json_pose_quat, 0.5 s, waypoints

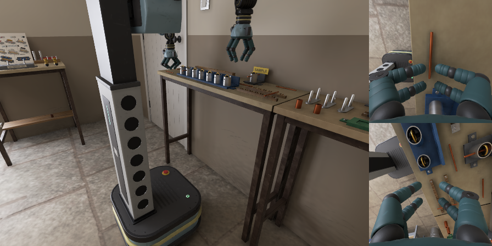R 384 -173 961, 0 1 -100, 94 -33 -1, 32, tips 19 -24 131, 19 24 131, -19 24 131, -19 -24 131. L 366 381 837, 0 0 -100, 100 4 0, 14, tips 19 15 109, 19 -15 109, -19 -15 109, -19 15 109. Base. Camera -314 -755 1063, 51 74 -43, 82 -57 -1
{"right": {"position": [0.384, -0.173, 0.961], "rotation": [0.004, -0.815, -0.580, 0.000], "gripper": 0.032, "thumb": [0.019, -0.024, 0.131], "index": [0.019, 0.024, 0.131], "middle": [-0.019, 0.024, 0.131], "ring": [-0.019, -0.024, 0.131]}, "left": {"position": [0.366, 0.381, 0.837], "rotation": [0.001, 0.692, 0.722, 0.002], "gripper": 0.014, "thumb": [0.019, 0.015, 0.109], "index": [0.019, -0.015, 0.109], "middle": [-0.019, -0.015, 0.109], "ring": [-0.019, 0.015, 0.109]}, "base": [0.000, 0.000, 0.000]}

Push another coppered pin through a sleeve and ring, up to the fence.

{"right": {"index": [0.019, 0.023, 0.131], "middle": [-0.019, 0.024, 0.130]}, "left": {"position": [0.364, 0.379, 0.813], "rotation": [0.001, 0.703, 0.711, 0.001]}}
